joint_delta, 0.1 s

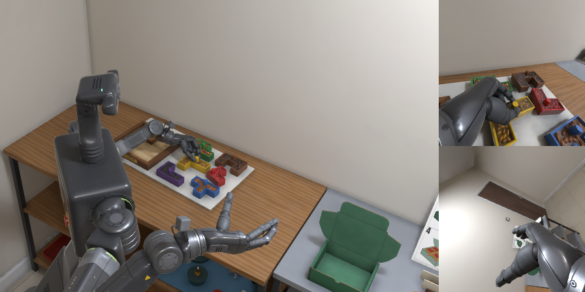R joints 97 130 -51 131 106 -36 115, 268 -432 636, 78 60 16, 62 -76 -20, 96, tips 15 -12 123, 21 106 124, 4 106 125, -13 107 122, -28 104 102. L joints 5 33 21 77 73 -54 6, 485 451 58, 34 -66 -67, -89 -45 0, 3, tips 15 -33 124, 16 -58 125, 6 -43 72, -10 -40 63, -21 -39 57. Torso joints 378. Base. Camera -180 -1186 1474, 34 72 -61, 93 -37 7

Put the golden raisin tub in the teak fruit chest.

R501500500500501500499500 L497509503523494490526497t501488496i502512496m500500497r500500498l500499498 B500500500
